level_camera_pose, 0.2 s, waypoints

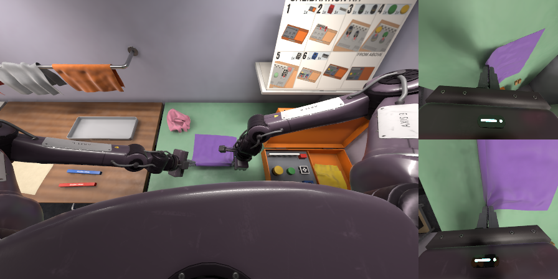R 122 653 215, -10 99 0, 2 0 100, 2. L -82 656 217, 52 82 25, 23 -42 88, 2. Base. Head -6 62. Camera 711, 0 88 47, 100 0 0
R531663304490599500502500600002 L479664304552582525523458588002 B500500500 E500500

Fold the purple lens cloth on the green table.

R531667299490599500501500600004 L479668299550583526525457587000
